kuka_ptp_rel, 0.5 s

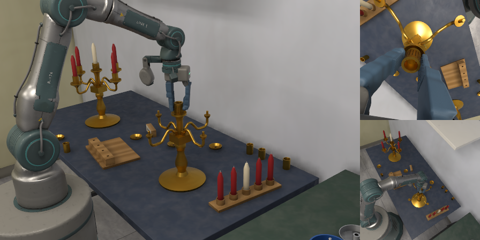R joints 4 16 102 0 62 -42, 535 -35 298, 0 0 -100, -62 79 0, 32. Torso joints 125. Base. Camera -338 -1149 841, 58 72 -39, 77 -64 -5

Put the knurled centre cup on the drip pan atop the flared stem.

PTP_REL {A1 -0.34, A2 1.78, A3 -2.57, A4 -0.05, A5 0.40, A6 58.58}
GRIP(0.3)
